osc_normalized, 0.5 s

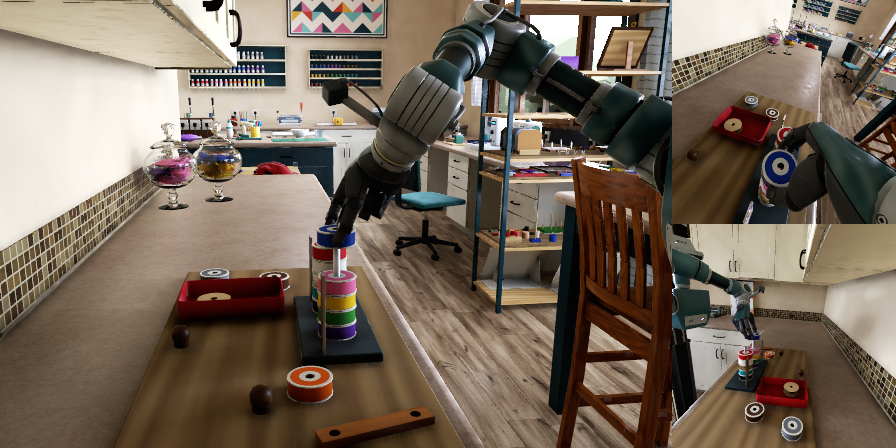R 537 -25 180, 38 12 -92, 29 -96 -1, 49, tips 15 13 125, 24 77 126, 6 77 125, -10 42 56, -22 42 51. Base. Camera 373 745 366, 21 -95 -22, -98 -21 0

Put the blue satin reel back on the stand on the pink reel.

[-0.001, -0.004, -0.238, 0.000, 0.000, 0.000, 0.29, 0.000, 0.000, 0.000, 0.000, 0.000, 0.000, 0.000, 0.000, 0.000, 0.000, 0.000, 0.000, 0.000, 0.000, 0.000, 0.000, 0.000, 0.000]
